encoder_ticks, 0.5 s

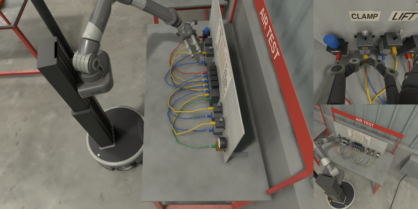R joints -59 59 -51 94 36 17 102, 771 189 164, 62 -19 -76, -29 -96 0, 6, tips 0 -17 175, 30 126 155, 0 13 177, -30 125 156. Torso joints 866. Base. Camera 342 -923 1368, 3 50 -87, 97 -21 -8
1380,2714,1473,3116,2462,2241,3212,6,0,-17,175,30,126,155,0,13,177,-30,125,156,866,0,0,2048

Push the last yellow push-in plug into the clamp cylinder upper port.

1392,2722,1474,3098,2460,2250,3210,0,0,12,160,30,126,155,0,-31,149,-30,126,157,866,0,0,2048
